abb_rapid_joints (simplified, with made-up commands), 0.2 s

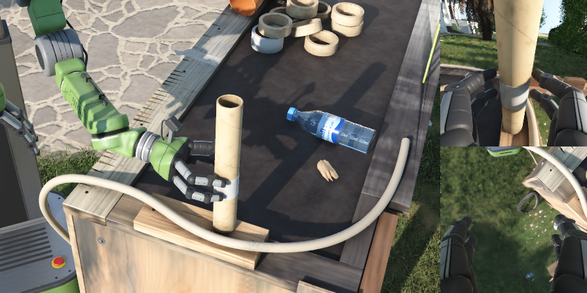R joints -22 86 -25 58 105 165 42, 659 32 279, 0 0 -100, 10 99 0, 126, tips 18 -74 147, 18 74 147, -18 74 147, -18 -74 147. L joints 7 26 6 63 94 45 -23, 760 433 166, 71 69 -11, 70 -71 7, 55, tips 18 36 147, 18 -35 146, -18 -35 146, -18 36 146. Torso joints 832. Camera 1517 66 980, -68 32 -66, 39 92 4
T_ROB_R: MoveAbsJ [-21.6,85.8,-24.9,57.6,104.8,165.2,42.0], v10, fine, tool0;
T_ROB_R: g_MoveTo 126.1;
T_ROB_R: Set_thumb [18.4,-73.8,146.7];
T_ROB_R: Set_index [18.4,73.6,146.7];
T_ROB_R: Set_middle [-18.4,73.6,146.7];
T_ROB_R: Set_ring [-18.4,-73.6,146.7];
T_ROB_L: MoveAbsJ [6.8,26.0,6.1,62.6,94.1,45.3,-23.1], v10, fine, tool0;
T_ROB_L: g_MoveTo 54.6;
T_ROB_L: Set_thumb [18.5,35.9,146.6];
T_ROB_L: Set_index [18.4,-34.7,146.3];
T_ROB_L: Set_middle [-18.4,-35.2,146.4];
T_ROB_L: Set_ring [-18.4,36.0,146.2];
Set_torso [831.8];

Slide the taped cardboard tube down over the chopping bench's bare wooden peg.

T_ROB_R: MoveAbsJ [-21.6,85.8,-25.0,57.6,104.7,165.2,42.0], v10, fine, tool0;
T_ROB_L: MoveAbsJ [6.8,25.9,6.1,62.7,94.1,45.4,-23.2], v10, fine, tool0;
T_ROB_L: g_MoveTo 58.3;
T_ROB_L: Set_thumb [18.5,37.6,146.6];
T_ROB_L: Set_index [18.4,-37.5,146.3];
T_ROB_L: Set_middle [-18.4,-38.0,146.4];
T_ROB_L: Set_ring [-18.4,37.1,146.2];
